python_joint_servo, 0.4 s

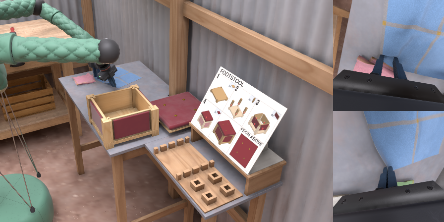R joints 88 27 -116 105 -121 63 162, 762 -23 27, 34 -1 -94, 89 32 32, 2. L joints 80 42 -105 105 -104 72 -98, 721 162 13, 0 0 -100, 27 -96 0, 26. Torso joints 729. Base. Camera 43 -1941 1103, 42 74 -53, 87 -49 1
right.servo_j([1.544, 0.471, -2.024, 1.827, -2.118, 1.102, 2.822])
right.gripper.move(0.002)
left.servo_j([1.397, 0.731, -1.828, 1.833, -1.814, 1.249, -1.712])
left.gripper.move(0.026)
torso.move(0.729)
base.move(0.000, 0.000, 0.000)

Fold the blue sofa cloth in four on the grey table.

right.servo_j([1.544, 0.470, -2.026, 1.830, -2.127, 1.107, 2.828])
right.gripper.move(0.030)
left.servo_j([1.396, 0.731, -1.827, 1.833, -1.813, 1.249, -1.709])
